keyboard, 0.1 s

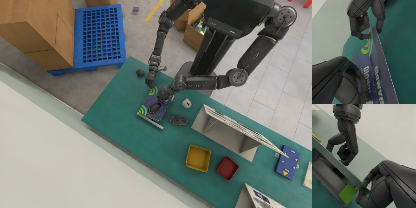R -39 945 409, -16 69 -71, -15 -73 -67, 0, tips 16 32 89, 16 43 90, 5 37 53, -9 36 47, -18 35 43. L 36 953 329, -2 94 -34, 100 2 -2, 0, tips 14 -33 89, 16 -41 90, 6 -38 53, -8 -36 47, -18 -35 43. Base. Camera 1776, -1 95 30, 100 1 0

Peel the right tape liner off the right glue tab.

L> index 0 -2 -1
